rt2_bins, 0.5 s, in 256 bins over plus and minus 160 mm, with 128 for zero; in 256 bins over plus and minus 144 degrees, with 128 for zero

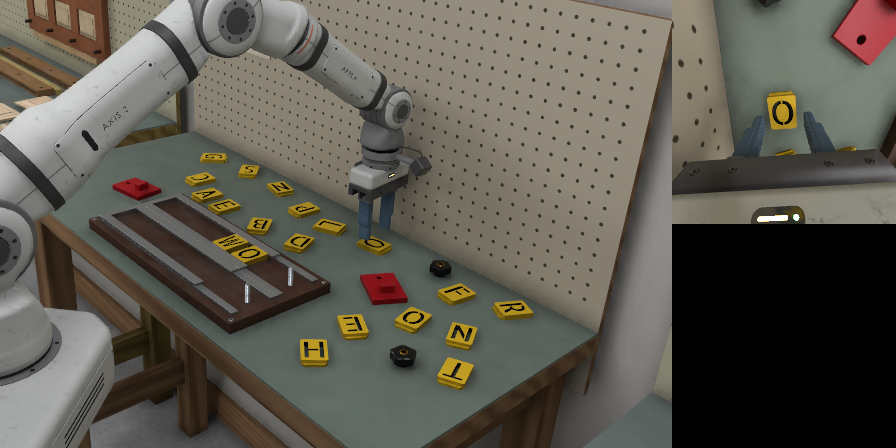R 540 -457 41, 0 0 -100, -82 57 0, 48. Base. Camera -721 -470 651, 90 6 -43, 9 -99 6

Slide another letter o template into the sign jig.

0 128 128 124 128 128 128 144 128 128 128
